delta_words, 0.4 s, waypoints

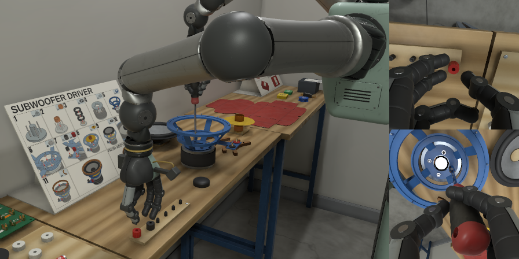R 16 278 1229, 5 100 9, -67 -3 74, 27, tips 0 -14 146, 23 0 141, 0 31 150, -23 4 141. L -108 458 749, 1 100 -1, -48 0 -88, 18, tips 0 18 145, 23 -15 147, 0 -17 146, -23 20 108. Base. Camera 1380, 1 32 95, 100 -3 0

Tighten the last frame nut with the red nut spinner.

R left 2 down 7 away 1 cw 50 tipright 1 close 16t500503499i500503501m500493499r500498500 L right 0 close 1t500500500i500500500m500500500r500500500 B500500500
